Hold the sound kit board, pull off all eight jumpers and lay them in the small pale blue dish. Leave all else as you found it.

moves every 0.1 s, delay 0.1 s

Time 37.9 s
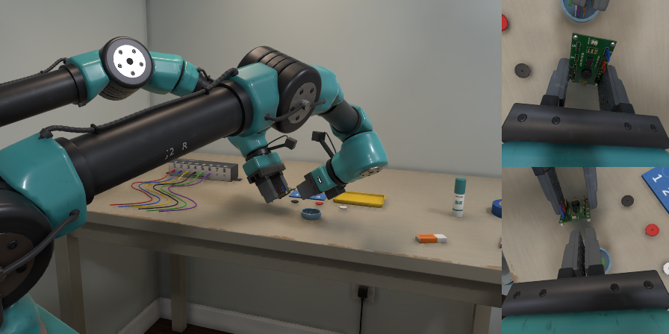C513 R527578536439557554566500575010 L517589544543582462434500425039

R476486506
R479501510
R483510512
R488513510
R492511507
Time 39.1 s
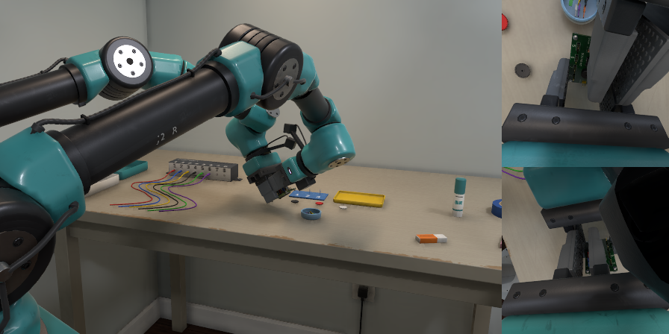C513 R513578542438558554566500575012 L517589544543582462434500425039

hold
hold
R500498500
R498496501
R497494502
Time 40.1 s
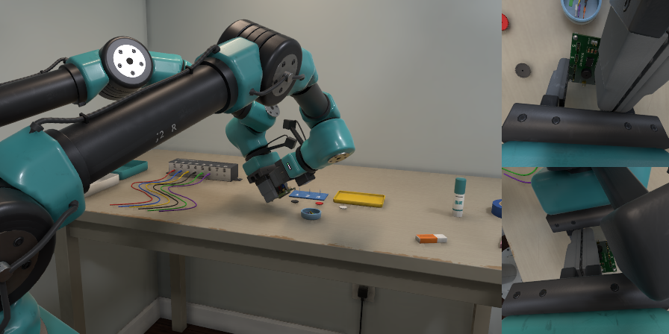C513 R514574541439558554566500575001 L517589544543582462434500425039

R536504484 L499501499501500502500
R538522488 L496501498504500504500
R531533493 L492502496507500507500
R517530497 L488503494509499510500
R506520499 L487504493510499512500
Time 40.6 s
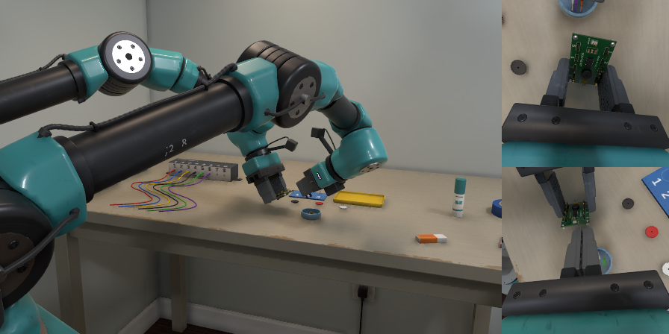C513 R530581536438558554566500575000 L515590543538586467434500425039

R502510500 L487505493510499512500
L487504493511499512500
L486505493511500513500
L488506493511500512500
L488507494511499512500
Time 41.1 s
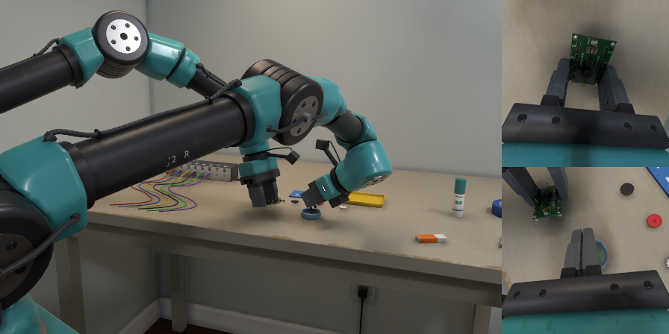C513 R532586535438557554566500575000 L507593539516598486435500424039

L490507494510499511500
L493508496508499509500
L496506498505500505500
L499503499502500502500
hold
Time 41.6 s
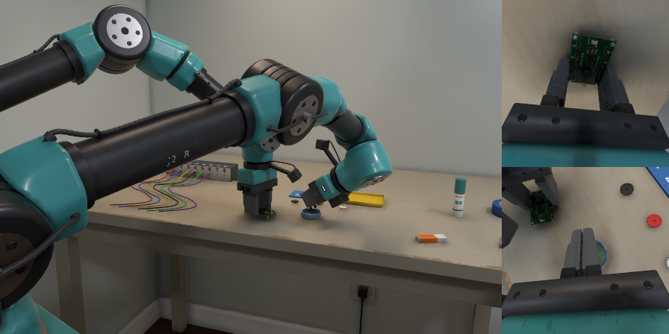C513 R532586535438557554566500575000 L503596537501600500436501423039

L500500500
hold
R500501500 L500501500
R500504500 L500503500
R500506500 L500504500
R500504500 L500503500
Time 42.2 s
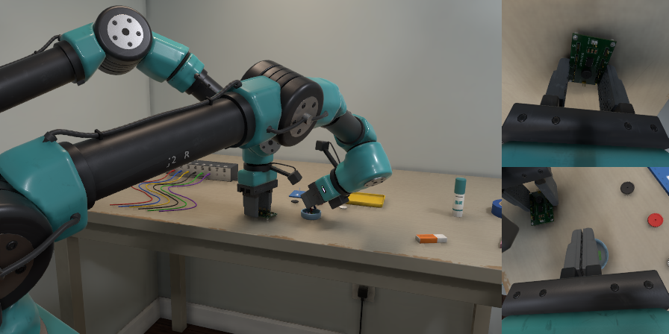C513 R532587535438558554566500575000 L503597536500600500436500423039

R500502500500500501510 L500502500500500500513
R500501500500500501507
hold
hold
R500496500 L500496500
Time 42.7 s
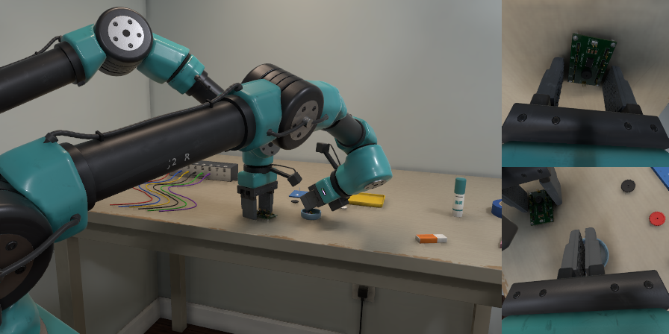C513 R532588535438557554566500575005 L503598536500600500436500423052

R500490500 L500489500
R501485497 L500481500500500500514
R502483492 L499475501
R504482487500500500540 L497472503
R505480484500500500540 L493471506
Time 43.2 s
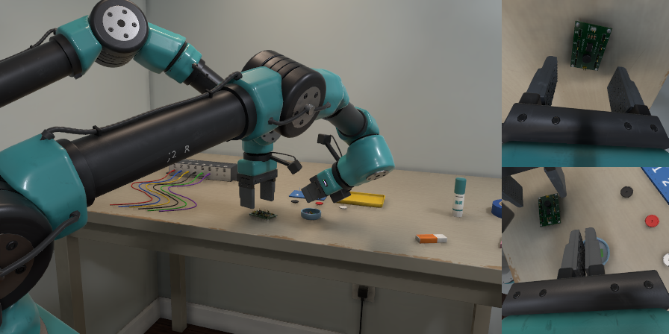C513 R533581532438557554566500575007 L503587537500600501436501423066

R506479483500500500540 L491476507
R506478483500500500540 L492482507
R505482486499500500535 L495491505
R503486489
R502492494 L500499501
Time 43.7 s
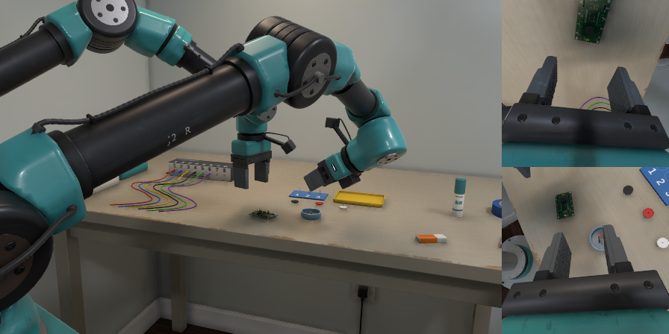C513 R536571524438557554566501575052 L499579540500600500436500423066

R501496497
hold
hold
hold
hold
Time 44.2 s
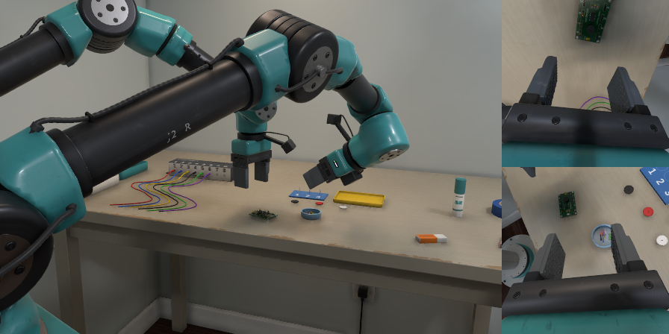C513 R536570523438557554566501575060 L499579540500600500436500423066

hold
hold
hold
hold
hold
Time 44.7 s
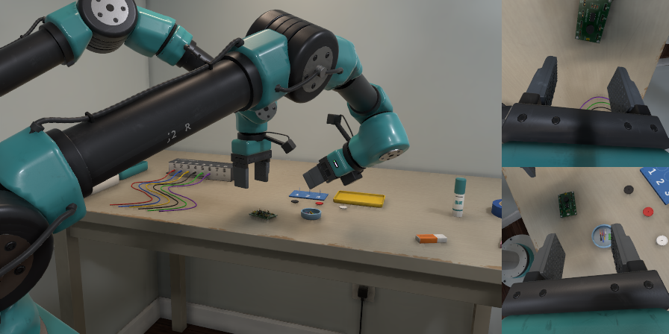C513 R536570524438557554566501575060 L499579540500600500436500423066

done
